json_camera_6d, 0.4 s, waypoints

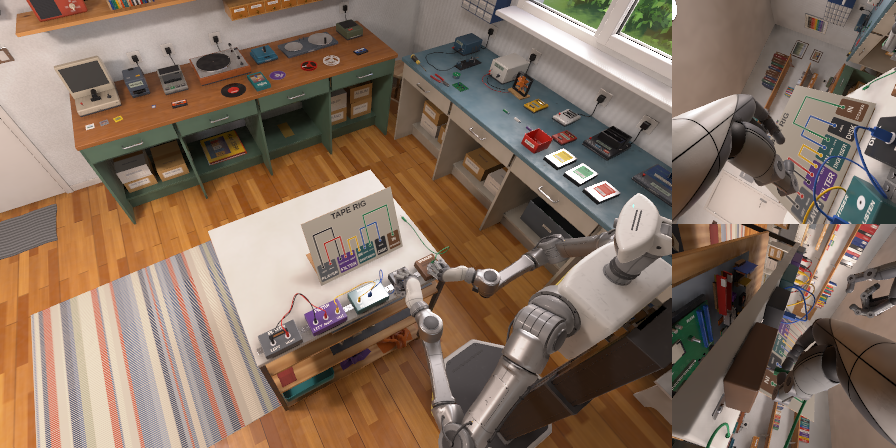R 412 164 1562, -45 -50 74, -89 29 -35, 0, tips 19 45 121, 18 67 124, 7 49 68, -11 47 60. L 224 215 1377, -54 -8 84, -11 99 3, 14, tips 16 -29 122, 17 -73 124, 7 -47 80, -11 -44 71. Base. Camera 1408, -2 -61 -79
{"right": {"position": [0.412, 0.164, 1.562], "rotation": [0.036, 0.814, 0.580, -0.892, 0.288, -0.349], "gripper": 0.000, "thumb": [0.019, 0.045, 0.121], "index": [0.018, 0.067, 0.124], "middle": [0.007, 0.049, 0.068], "ring": [-0.011, 0.047, 0.060]}, "left": {"position": [0.224, 0.215, 1.377], "rotation": [0.834, 0.079, 0.546, -0.111, 0.993, 0.027], "gripper": 0.014, "thumb": [0.016, -0.029, 0.122], "index": [0.017, -0.073, 0.124], "middle": [0.007, -0.047, 0.080], "ring": [-0.011, -0.044, 0.071]}, "base": [0.000, 0.000, 0.000]}

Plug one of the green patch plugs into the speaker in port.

{"right": {"position": [0.412, 0.164, 1.564], "rotation": [0.038, 0.814, 0.580, -0.892, 0.289, -0.347], "gripper": 0.001, "thumb": [0.022, 0.058, 0.115], "index": [0.021, 0.054, 0.118], "middle": [0.007, 0.048, 0.068], "ring": [-0.011, 0.047, 0.060]}, "left": {"position": [0.225, 0.214, 1.377], "rotation": [0.836, 0.078, 0.544, -0.111, 0.993, 0.028], "gripper": 0.014, "thumb": [0.016, -0.029, 0.122], "index": [0.017, -0.072, 0.124], "middle": [0.007, -0.047, 0.079], "ring": [-0.011, -0.044, 0.070]}, "base": [0.000, 0.000, -0.001]}
